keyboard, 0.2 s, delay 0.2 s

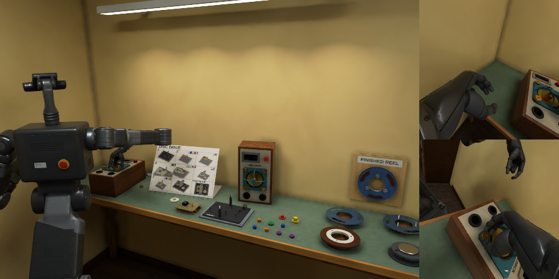R -582 680 1887, 0 100 1, -100 0 -7, 18, tips 12 32 123, 25 66 125, 7 65 125, -10 42 56, -22 41 51. L -886 614 1844, 64 71 30, 42 0 -91, 29, tips 15 -25 124, 24 -68 125, 6 -69 126, -10 -40 66, -21 -39 60. Base. Camera 836, -1 26 96, 100 2 0

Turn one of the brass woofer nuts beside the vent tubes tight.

R> a1 f2 w1 q6 x1 thumb 1 6 0 index -1 -6 0 middle -1 -2 0 ring 0 0 8 little 1 -1 5 L> a1 w1
